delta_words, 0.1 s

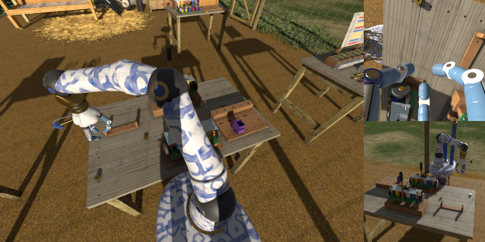R -349 497 349, 1 100 1, -8 -1 100, 31, tips 0 -25 145, 20 11 145, -20 11 145. Base. Camera 784, 0 77 64, 100 0 0

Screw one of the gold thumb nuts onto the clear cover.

R left 18 down 40 near 17 tipnear 1 ccw 19 open 9t500497501i505503501m495503502 B500500500
